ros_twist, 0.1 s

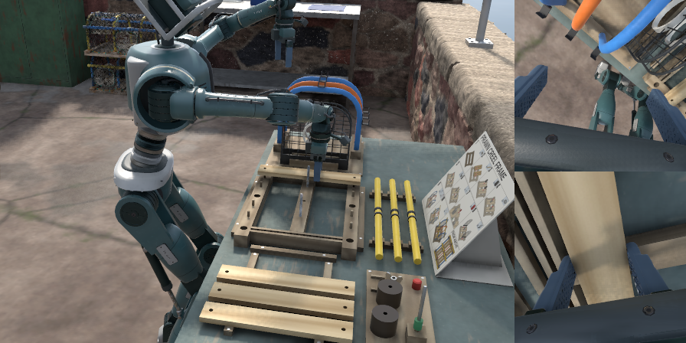R 504 -4 68, 1 0 -100, -22 -98 0, 55. L 400 362 359, 0 -1 -100, 26 -97 1, 110. Base. Camera 260 -1588 826, 2 90 -43, 100 -2 2

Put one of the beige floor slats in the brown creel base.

right_twist: {linear: {x: 0.003, y: -0.007, z: -0.041}, angular: {x: 0.00, y: 0.00, z: 0.00}}
right_gripper: {position: 0.046}
left_twist: {linear: {x: 0.000, y: 0.000, z: 0.000}, angular: {x: 0.00, y: 0.00, z: 0.00}}
left_gripper: {position: 0.110}
cmd_vel: {linear: {x: 0.000, y: 0.000}, angular: {z: 0.00}}
